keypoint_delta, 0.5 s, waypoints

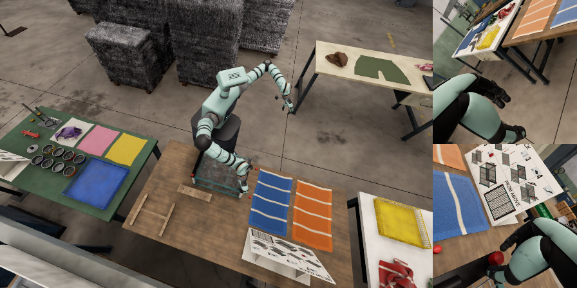R 206 1143 359, 0 100 0, 22 0 -98, 17, tips 13 19 105, 13 60 105, 5 37 62. L 602 1074 1000, 0 100 0, -69 0 73, 40, tips 13 -13 105, 18 -66 105, 4 -65 105. Base. Camera 2125, 2 85 53, 100 -2 0

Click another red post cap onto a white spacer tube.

R500505501498500502500499493t500500500i500500501m500500500 L500500502496500500502500494t500501500i500500500m500500500 B500500500
